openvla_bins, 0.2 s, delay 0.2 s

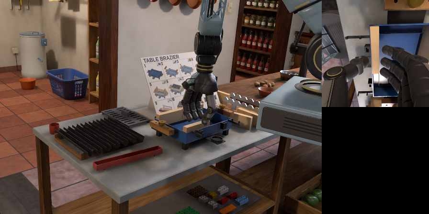R 148 36 1372, -6 94 34, -60 -31 74, 27, tips 0 -28 176, 30 23 178, 0 22 178, -30 23 178. Base. Camera 599, 5 -94 -33

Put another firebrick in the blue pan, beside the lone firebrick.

156 120 153 129 166 143 43 128 128 128 128 128 128 128 128 128 128 128 128 128 128 128
